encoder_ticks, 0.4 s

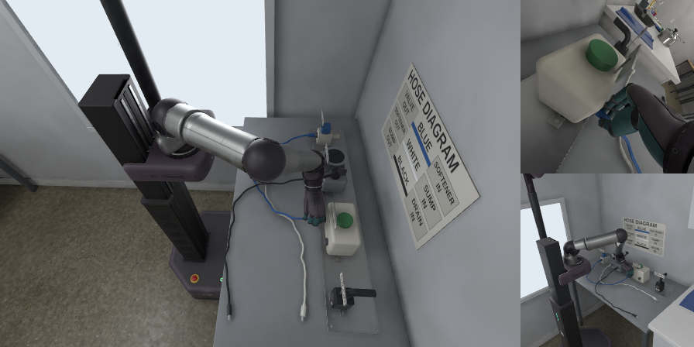R joints 36 81 46 95 71 -76 -29, 523 -114 57, 3 0 -100, 9 -100 1, 9, tips 16 33 125, 20 59 127, 2 56 125, -12 51 121, -28 50 109. Torso joints 854. Base. Camera 365 -591 975, -6 60 -80, 100 5 -4
2457,2968,2576,3134,2861,1181,1721,9,16,33,125,20,59,127,2,56,125,-12,51,121,-28,50,109,854,0,0,2048

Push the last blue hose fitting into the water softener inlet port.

2465,2961,2573,3158,2850,1186,1739,0,20,71,107,19,32,116,4,46,120,-12,46,119,-28,51,109,854,1,0,2048
